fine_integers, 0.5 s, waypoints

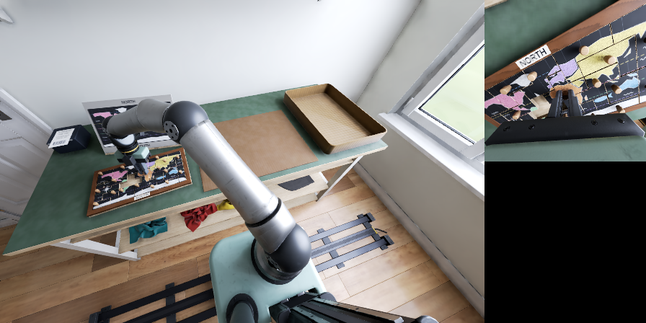R 503 428 33, -17 5 -98, -30 -95 0, 11. Base. Camera 3 128 630, 57 -18 -80, -30 -95 0
50343,42767,3293,-30676,4667,2734,1076,0,0,0

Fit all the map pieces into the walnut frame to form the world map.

50336,42766,3424,-30683,4669,2719,2576,0,11,-1
